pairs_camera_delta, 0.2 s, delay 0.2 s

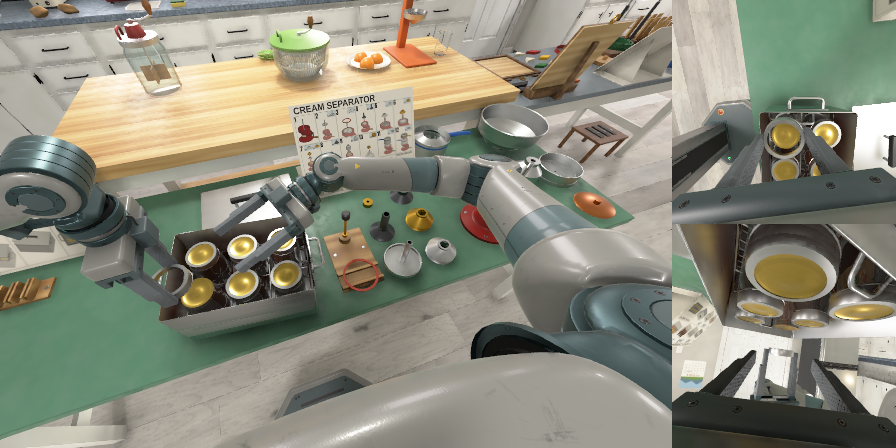R -214 47 522, -77 62 -15, 60 63 -49, 100. L -318 108 482, -1 61 79, -36 -74 57, 73. Base. Camera 653, 0 -61 -79

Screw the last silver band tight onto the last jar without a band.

R: position x=+0 y=+0 z=-1 | L: position x=+20 y=+8 z=+25 rotation rx=+0.0 ry=-2.3 rz=-3.9 grip=-10 | base forward=+0 left=+0 turn_left=+0.0
